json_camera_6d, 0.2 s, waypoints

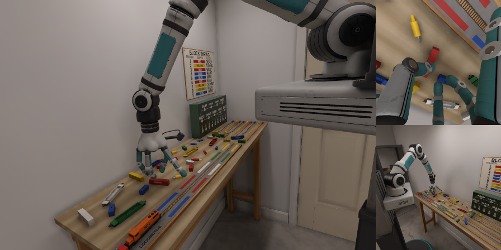R -112 164 670, 9 97 23, -73 22 -65, 29, tips 0 -22 146, 110 -35 132, 13 18 147, -13 18 146, -113 -37 129. Base. Camera 370, -9 -97 -24
{"arm": {"position": [-0.112, 0.164, 0.670], "rotation": [0.677, 0.107, -0.728, -0.731, 0.217, -0.647], "gripper": 0.029, "thumb": [0.000, -0.022, 0.146], "index": [0.110, -0.035, 0.132], "middle": [0.013, 0.018, 0.147], "ring": [-0.013, 0.018, 0.146], "little": [-0.113, -0.037, 0.129]}, "base": [0.000, 0.000, 0.000]}

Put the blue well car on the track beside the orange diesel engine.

{"arm": {"position": [-0.121, 0.154, 0.716], "rotation": [0.369, 0.184, -0.911, -0.925, 0.168, -0.341], "gripper": 0.029, "thumb": [0.000, -0.023, 0.146], "index": [0.113, -0.036, 0.128], "middle": [0.013, 0.018, 0.147], "ring": [-0.013, 0.018, 0.146], "little": [-0.113, -0.036, 0.129]}, "base": [0.000, 0.000, 0.000]}
